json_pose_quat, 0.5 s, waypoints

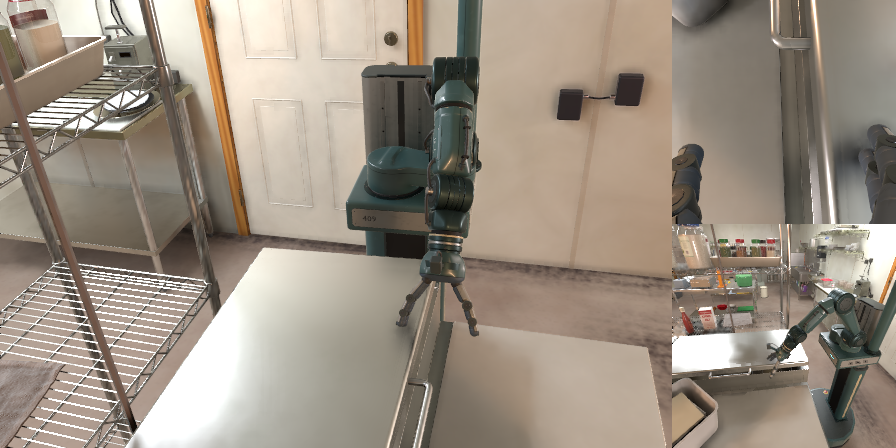R 518 158 1072, 58 -2 -81, -3 -100 0, 106, tips 0 -63 122, 10 62 123, -10 60 124. Camera 1320 241 1776, -81 -25 -52, -25 96 -7
{"arm": {"position": [0.518, 0.158, 1.072], "rotation": [0.007, 0.952, -0.015, 0.307], "gripper": 0.106, "thumb": [0.000, -0.063, 0.122], "index": [0.010, 0.062, 0.123], "middle": [-0.010, 0.060, 0.124]}}

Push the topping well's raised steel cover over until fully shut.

{"arm": {"position": [0.519, 0.158, 1.056], "rotation": [0.005, 0.953, -0.017, 0.303], "gripper": 0.105, "thumb": [0.000, -0.064, 0.122], "middle": [-0.010, 0.064, 0.123]}}
